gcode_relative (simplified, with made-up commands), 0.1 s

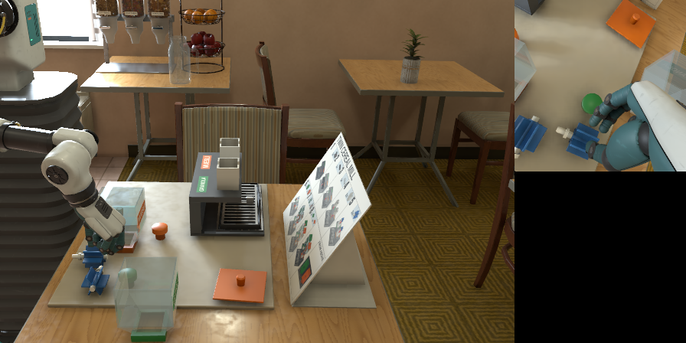R 357 -576 890, -36 20 -91, 93 -4 -37, 17, tips 15 31 124, 24 63 125, 6 63 125, -10 40 66, -21 39 60. Base. Camera 658 -1543 1516, 4 91 -42, 100 -3 2

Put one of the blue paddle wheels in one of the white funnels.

G91 G1 X-0.3 Y0.8 Z-0.1 A0.0 B0.0 C0.0 S16.9
